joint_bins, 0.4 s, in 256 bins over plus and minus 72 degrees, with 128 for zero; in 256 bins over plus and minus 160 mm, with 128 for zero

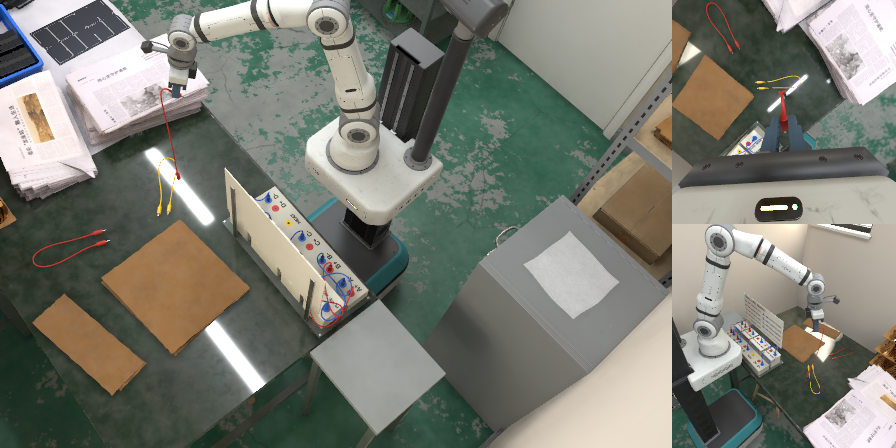R joints 49 13 104 2 53 -8, 402 -388 447, 15 -13 -98, -67 -74 0, 11. Torso joints 595. Base. Camera 1048 675 1888, -41 -28 -87, -70 70 10

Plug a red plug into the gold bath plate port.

140 127 135 132 120 116 0 128 128 128 128
